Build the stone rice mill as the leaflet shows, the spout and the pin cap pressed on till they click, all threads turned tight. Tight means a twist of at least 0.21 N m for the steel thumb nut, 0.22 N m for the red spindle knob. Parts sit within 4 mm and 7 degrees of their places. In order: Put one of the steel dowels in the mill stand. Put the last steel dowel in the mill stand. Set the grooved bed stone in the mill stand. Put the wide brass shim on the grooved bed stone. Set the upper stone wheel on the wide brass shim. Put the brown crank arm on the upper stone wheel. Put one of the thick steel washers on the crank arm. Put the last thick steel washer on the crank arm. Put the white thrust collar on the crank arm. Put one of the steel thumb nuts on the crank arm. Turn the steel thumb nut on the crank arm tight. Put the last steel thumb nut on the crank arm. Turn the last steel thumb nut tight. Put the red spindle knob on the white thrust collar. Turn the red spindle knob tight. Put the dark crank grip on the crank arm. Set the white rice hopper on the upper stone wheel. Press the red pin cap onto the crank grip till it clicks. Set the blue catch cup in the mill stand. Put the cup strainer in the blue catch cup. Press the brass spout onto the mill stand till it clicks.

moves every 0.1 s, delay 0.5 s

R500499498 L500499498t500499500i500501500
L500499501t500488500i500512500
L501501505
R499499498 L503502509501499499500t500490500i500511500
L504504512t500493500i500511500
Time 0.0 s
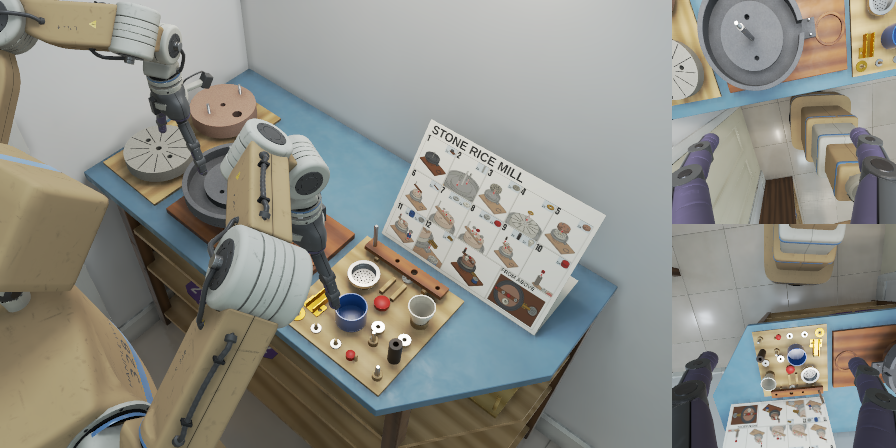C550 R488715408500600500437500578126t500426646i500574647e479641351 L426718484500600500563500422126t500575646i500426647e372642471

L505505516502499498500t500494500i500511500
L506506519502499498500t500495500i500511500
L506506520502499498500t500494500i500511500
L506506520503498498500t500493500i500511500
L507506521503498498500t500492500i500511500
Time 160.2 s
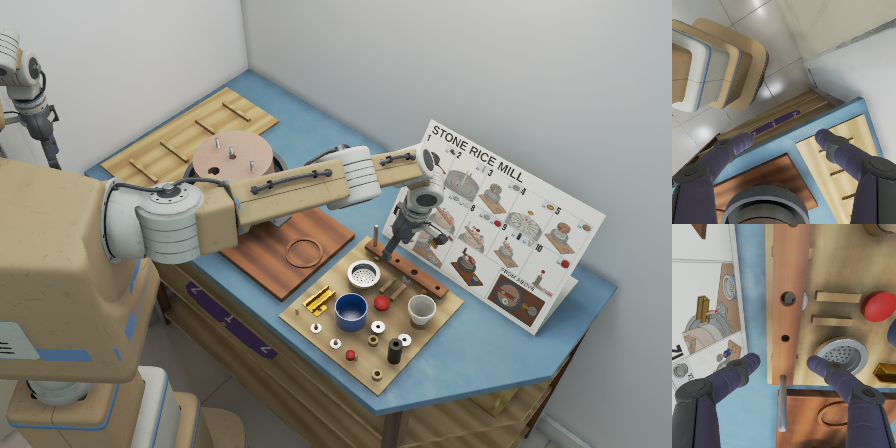C550 R535789477484598513434500425046t500468646i500531647e504691435 L354743500500600500461500592061t500539646i500461646e312647472

hold
R497497498
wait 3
R498505498
R498513497
R498517497
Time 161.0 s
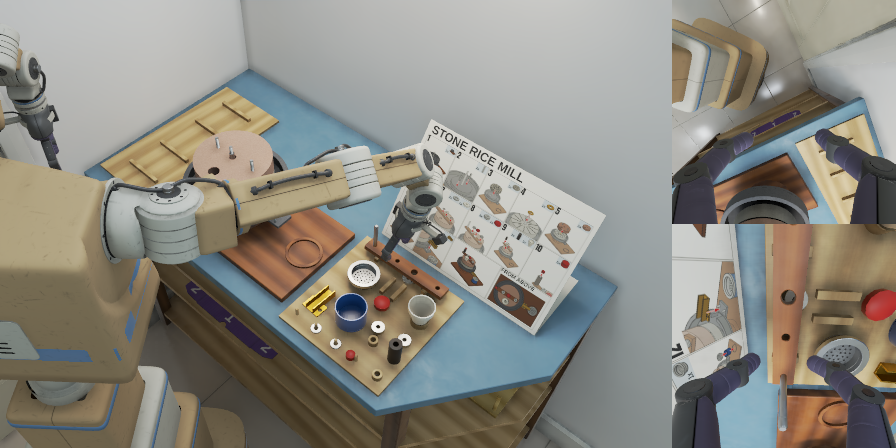C550 R534788477484598513434500425046t500468646i500531647e504690435 L354743500500600500461500592061t500539646i500461646e312647472

R498515498
R498512499
R498509499
R498504498
hold
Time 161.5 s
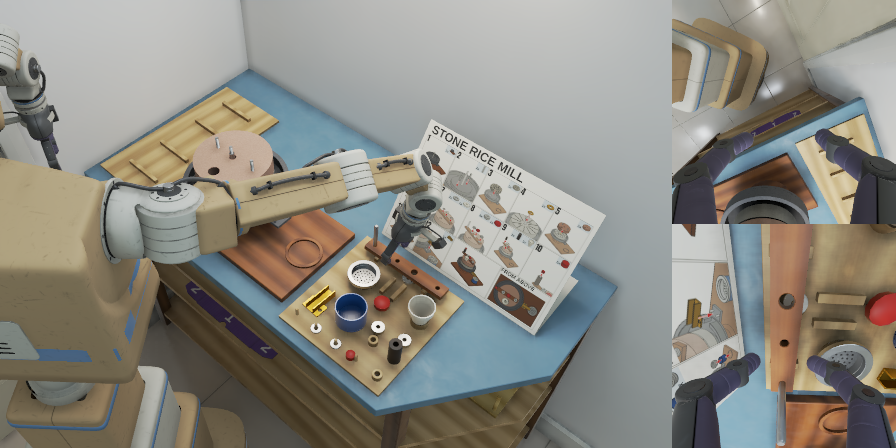C550 R534794477484598513434499425046t500468646i500531647e502695436 L354743500500600500461500592061t500539646i500461646e312647472

hold
hold
hold
Rt500512500i500488500
hold
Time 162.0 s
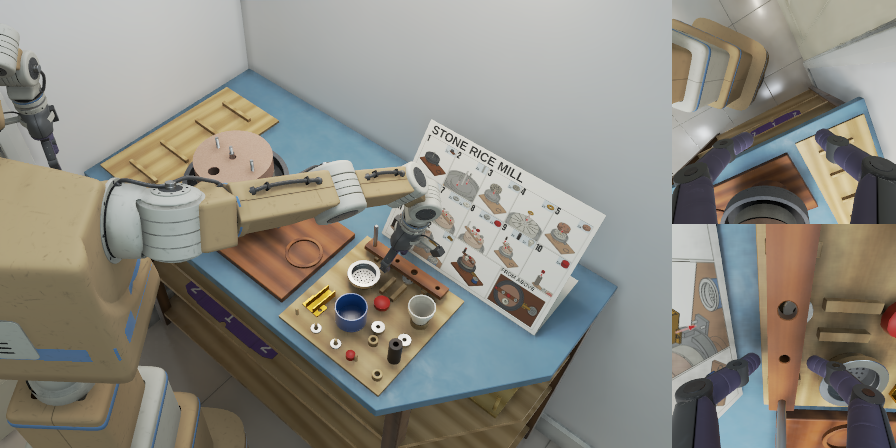C550 R534798477484598513434500425046t500468646i500531647e499702438 L354743500500600500461500592061t500539646i500461646e312647472

Rt500512500i500488500
Rt500506498i500490497
Rt500515494i500476490
Rt500524488i500464481
Rt500526487i500463479
Rt500527487i500461479
hold
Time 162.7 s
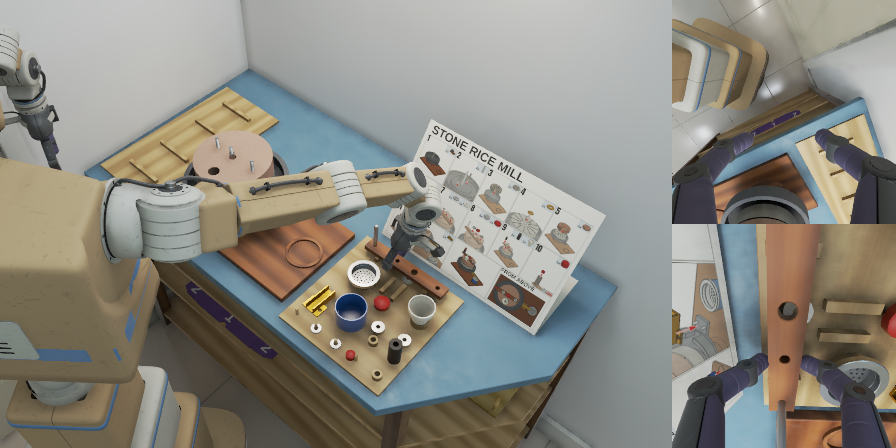C550 R534798477484598513434500425027t500478646i500522647e499702438 L354743500500600500461500592061t500539646i500461646e312647472

hold
hold
hold
R497496497
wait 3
R496485499501500500500
R493471501501500501500
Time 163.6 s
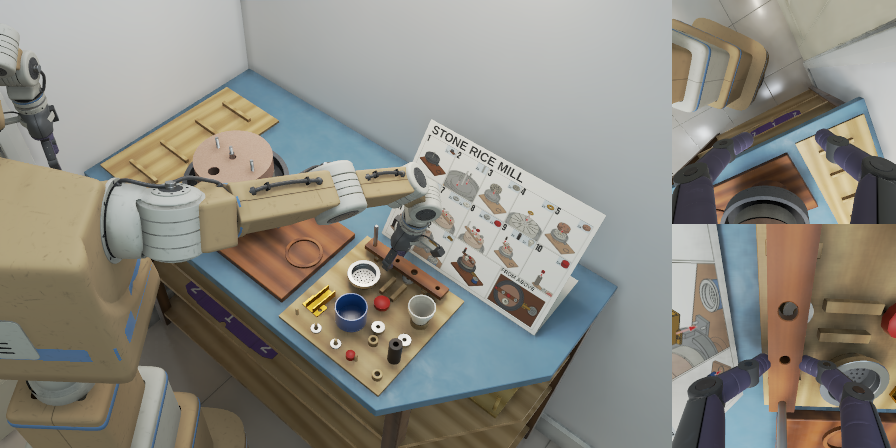C550 R534798477484598513434500425025t500480645i500521646e499701437 L354743500500600500461500592061t500539646i500461646e312647472

R484461508502500503500
R473459515503500504500
R465460520504500505500
R462463523505499506500
R460467525505500506500
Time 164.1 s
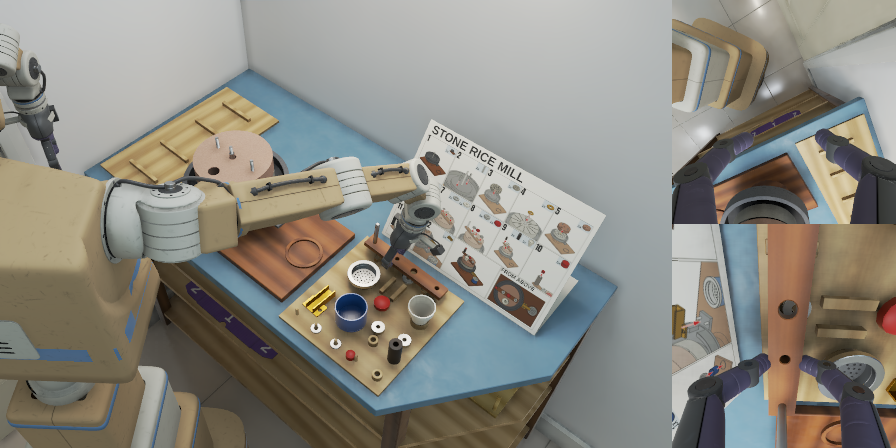C550 R533791478484598515434500425025t500480645i500521646e503694435 L354743500500600500461500592061t500539646i500461646e312647472

R459470525504500506500
R458472524503500506500
R456473525503499505500
R456475525503500503500
R455475524502500502500
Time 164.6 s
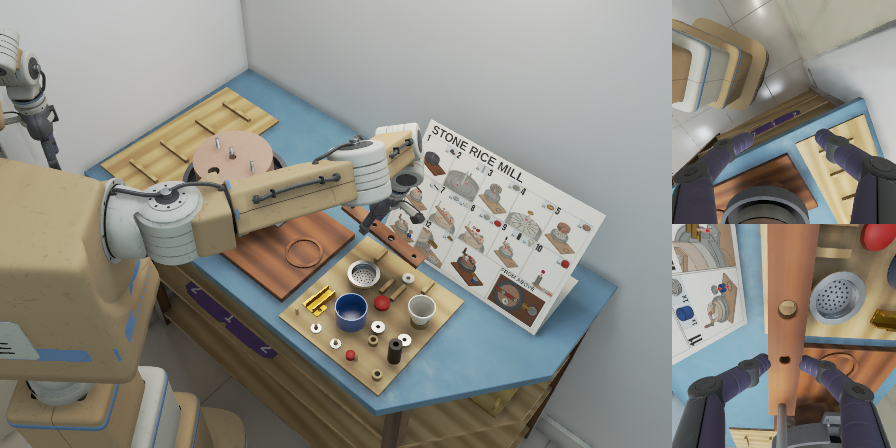C550 R517774489476595522434501425025t500480645i500521646e509680429 L354743500500600500461500592061t500539646i500461646e312647472

R454476523
R454477523
R452477523
R452478521498500500500
R452479520497500498500
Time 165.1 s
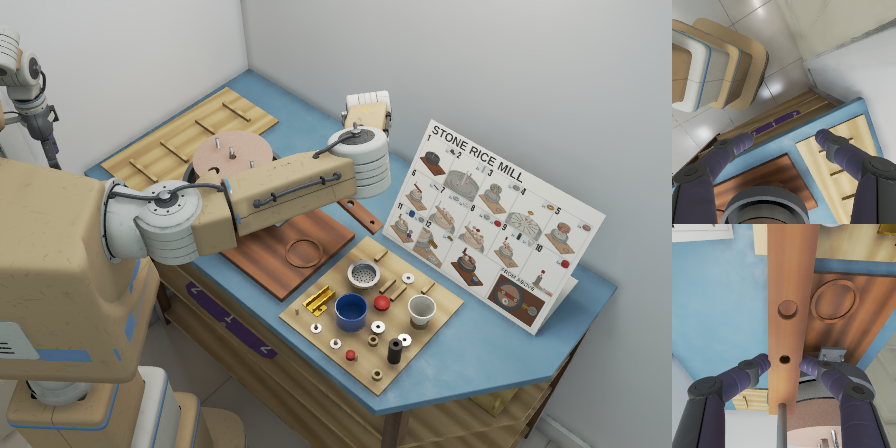C550 R494761503470591527434500425025t500480645i500521646e508676432 L354743500500600500461500592061t500539646i500461646e312647472

R450479519497499497500
R450480518497499496500
R448481518496500495500
R447484517496500494500
R448486516496500494500
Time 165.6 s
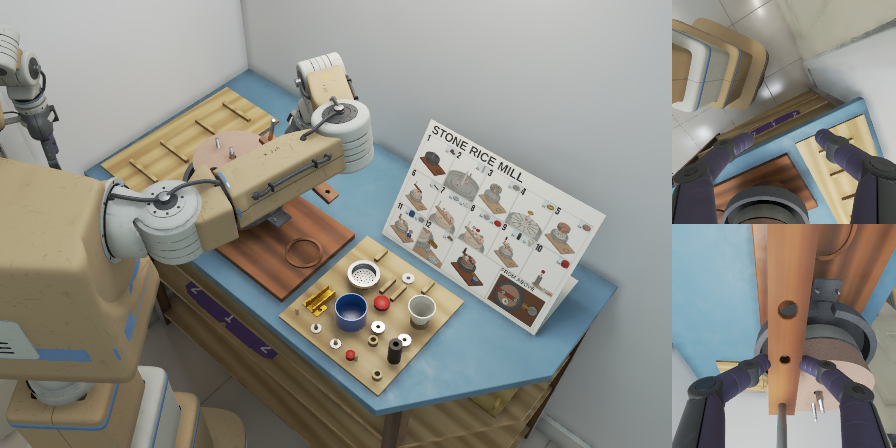C550 R470750515470592525434499425025t500480645i500521646e499672445 L354743500500600500461499592061t500539646i500461646e312647472

R453493514495500494500
R460499511496500495500
R473507506498500496500
R488511501
R497508498
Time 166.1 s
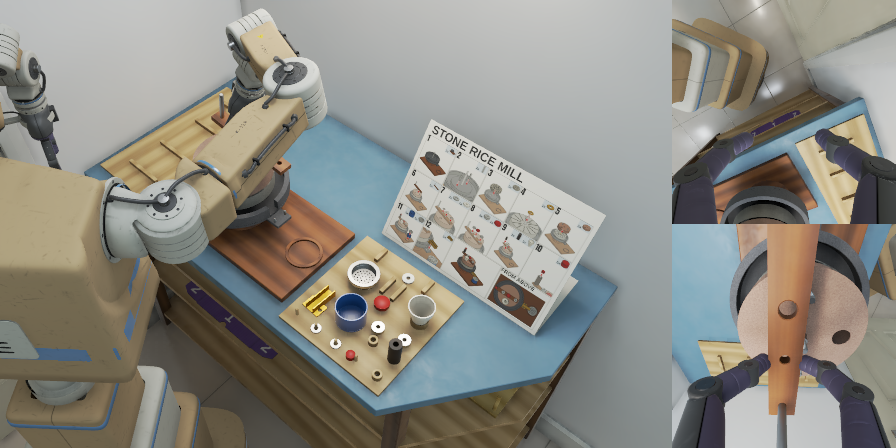C550 R441742525480596517434499425025t500480645i500521646e478666462 L354743500500600500461500592061t500539646i500461646e312647472

R500503498500500500500
R500499498
hold
hold
hold
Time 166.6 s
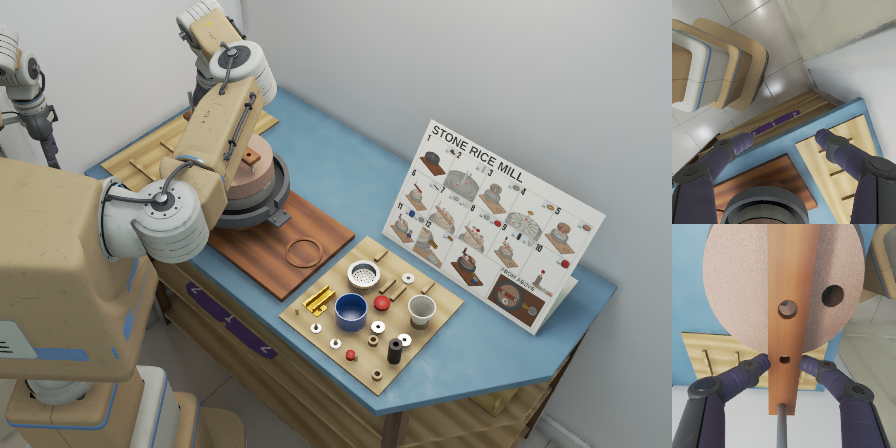C550 R432746528484598514434500425025t500480645i500521646e463667469 L354743500500600500461500592061t500539646i500461646e312647471

R500499497
R501500497
hold
hold
hold
R499499498499500499500
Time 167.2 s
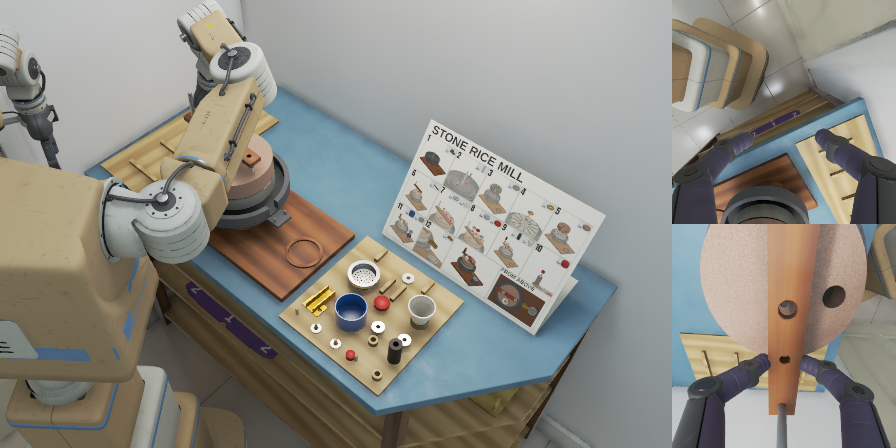C550 R432746528484598514434500425025t500480645i500521646e462667469 L354743500500600500461500592061t500539646i500461646e312647471

R500500499498500499500
R499501500496500498500
R499502501496499498500
R498501501497499498500
R499502499
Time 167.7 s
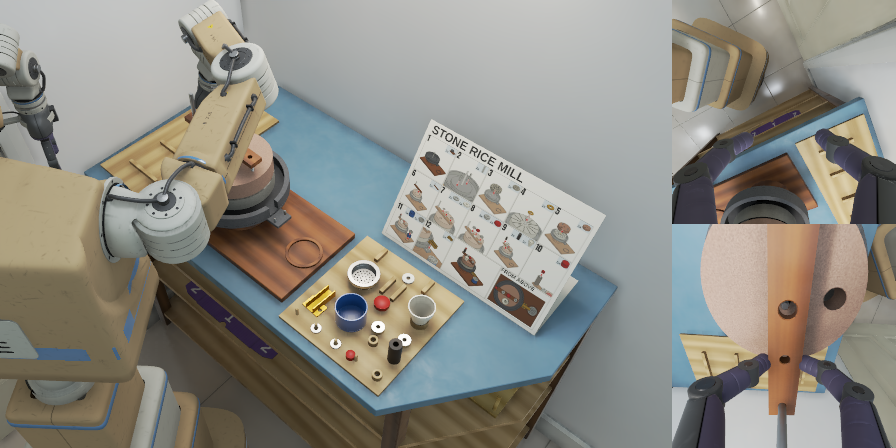C550 R432747528485598513434500425025t500480645i500521646e462668469 L354743500500600500461500592061t500539646i500461646e312647471

R499503497
R500505496
R500504496
R500505496
R499504497
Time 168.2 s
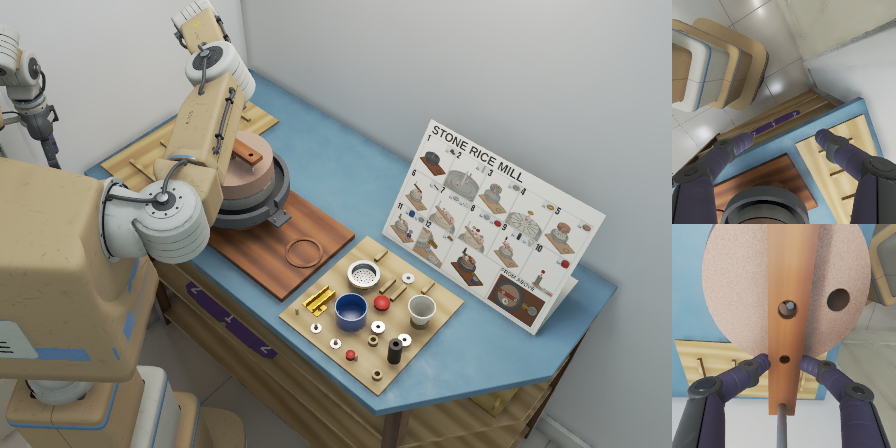C550 R432749530487599507435497424025t500480645i500521646e451669471 L354743500500600500461500592061t500539646i500461646e312647471

R499504497
R499503497
R499504497
R499504497
R499504497
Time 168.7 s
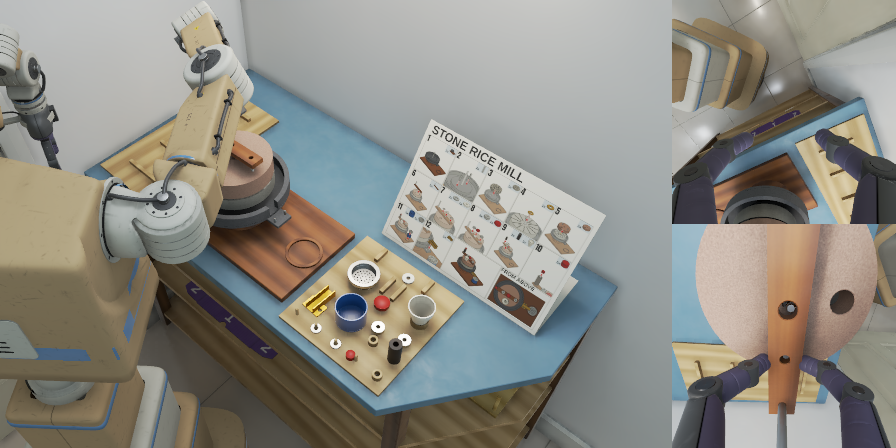C550 R432752529487599507435497424025t500480645i500521646e451671471 L354743500500600500461500592061t500539646i500461646e312647471

R499504497
R499504497
R499503497
R499503497
R499504497
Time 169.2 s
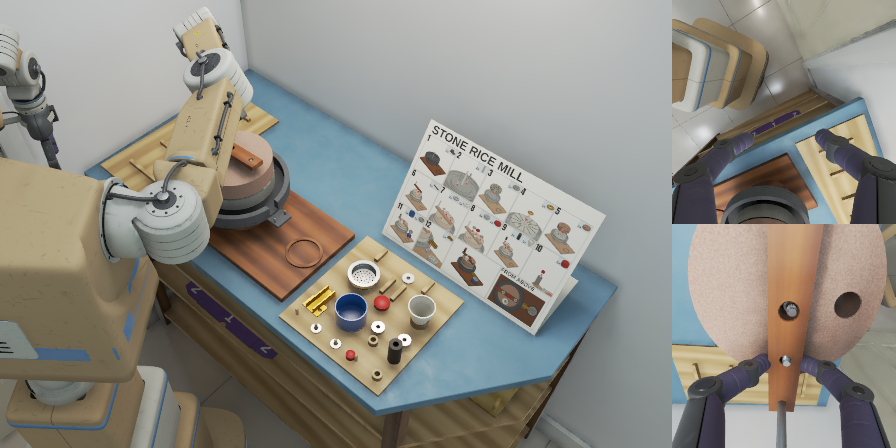C550 R432755529487599507435497424025t500480645i500521646e451672472 L354743500500600500461500592061t500539646i500461646e312647471

hold
R499498497t500525489
hold
R499498497
hold
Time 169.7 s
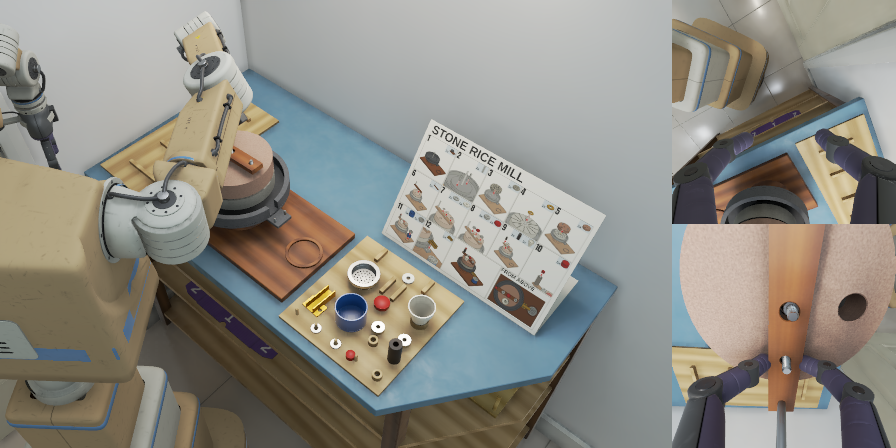C550 R432757530487599508435498424025t500480645i500522647e451674472 L354743500500600500461500592061t500539646i500461646e312647472

hold
hold
Rt500516494i500474489
Rt500503499i500495499
Rt500498500i500501500
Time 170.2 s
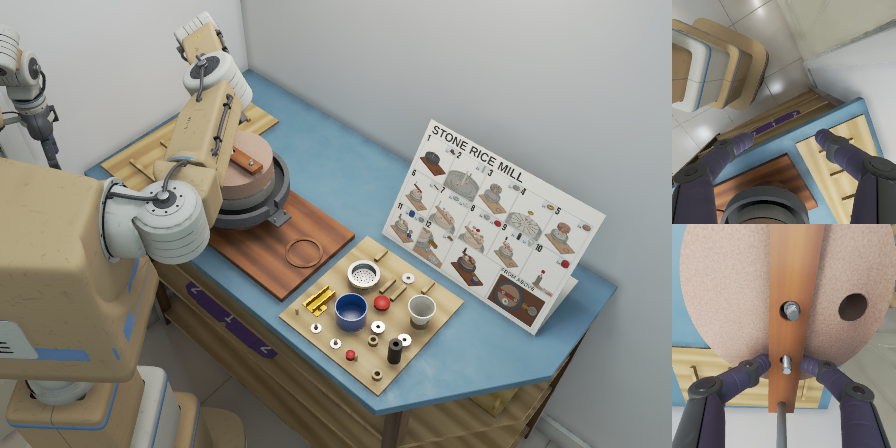C550 R432756530487599507435497424025t500480645i500522647e451674472 L354743500500600500461500592061t500539646i500461646e312647471

Rt500496500i500503500
Rt500493500i500506500
R499499496t500492500i500506499
Rt500495500i500504499
Ri500501500
R500494496
R500484496t500499501
R504474491t500500501
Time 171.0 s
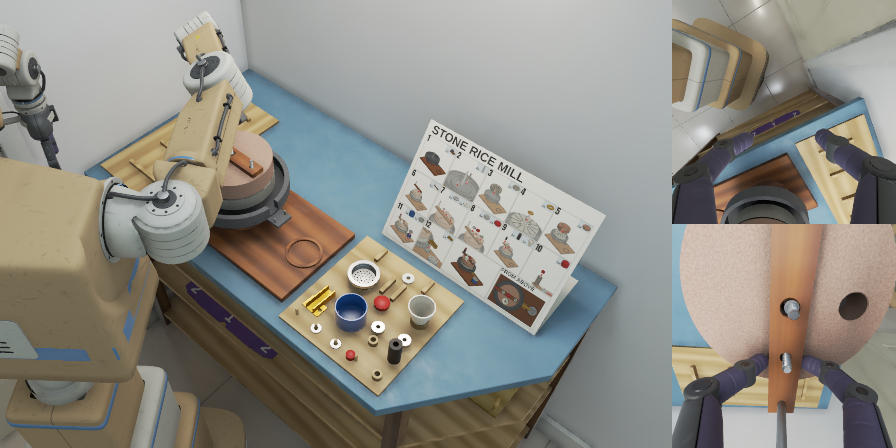C550 R432756530487599507435497424037t500474646i500527647e451674472 L354743500500600500461500592061t500539646i500461646e312647471

R514470479e534476491
R523473466e552473483
R529481456e557478476
R530490451e553486472
R530497449e549495470
